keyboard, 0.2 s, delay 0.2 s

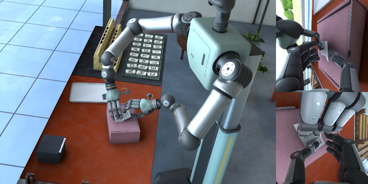R -15 1240 1407, 28 79 -55, -10 -54 -83, 18, tips 0 -17 143, 23 19 146, 0 19 146, -23 19 146. L 45 1223 1428, -85 51 17, 51 86 -1, 30, tips 0 25 145, 23 -23 146, 0 -23 147, -23 -23 146. Base. Camera 1344, 5 60 80, 100 -8 0

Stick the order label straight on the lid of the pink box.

R> z14 thumb 0 -3 1 L> d2 x1
